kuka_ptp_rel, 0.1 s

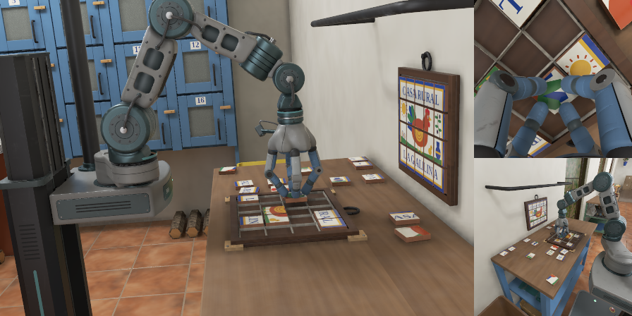R joints 67 -65 20 109 0 51 -2, 494 -168 870, 0 0 -100, 100 -1 0, 29, tips 0 -24 158, 27 0 158, 0 25 158, -22 0 156. Torso joints 540. Base. Camera 354 -1337 1224, 1 97 -22, 100 -3 -8

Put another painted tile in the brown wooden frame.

PTP_REL {A1 0.00, A2 0.07, A3 0.33, A4 0.07, A5 0.00, A6 -0.39, A7 -0.06}
GRIP(14.4)
